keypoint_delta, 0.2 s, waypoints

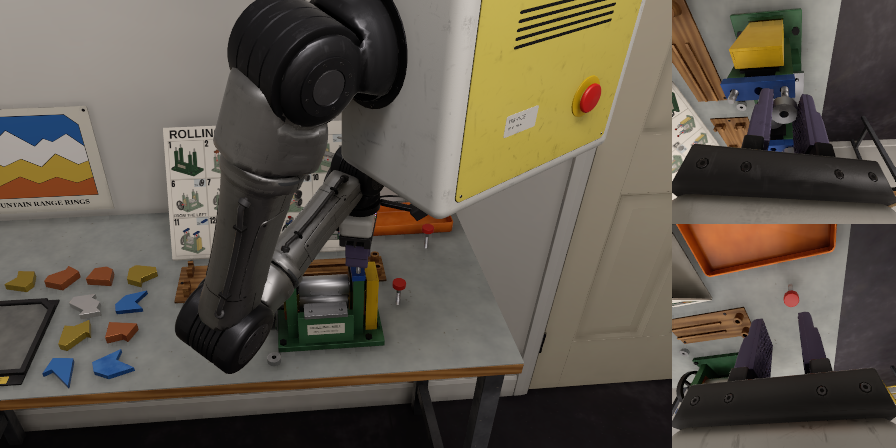R 199 642 1122, 0 100 0, 100 0 8, 30. L 36 630 805, 0 100 0, -17 0 -98, 23. Base. Camera 830, 0 57 82, 100 1 0

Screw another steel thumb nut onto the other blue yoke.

R500500500 L500505499505500523497500477 B500500500
